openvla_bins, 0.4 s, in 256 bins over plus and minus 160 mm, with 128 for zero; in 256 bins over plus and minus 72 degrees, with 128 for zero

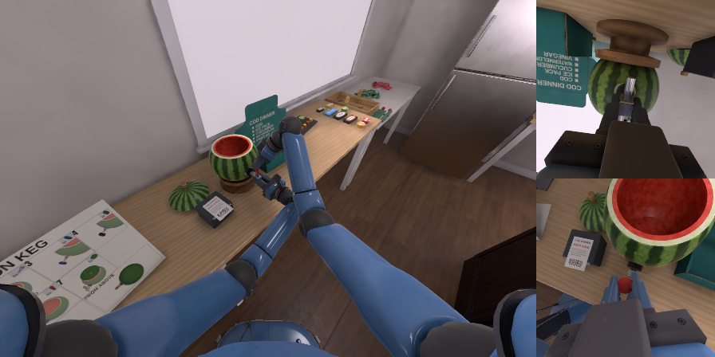R -47 -63 745, -54 47 70, 26 -70 66, 23. L -43 0 800, -70 -43 57, -71 49 -50, 24. Base. Camera 713, 0 -70 -72

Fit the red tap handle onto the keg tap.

128 125 125 128 128 128 27 128 130 131 128 128 128 25 128 128 128
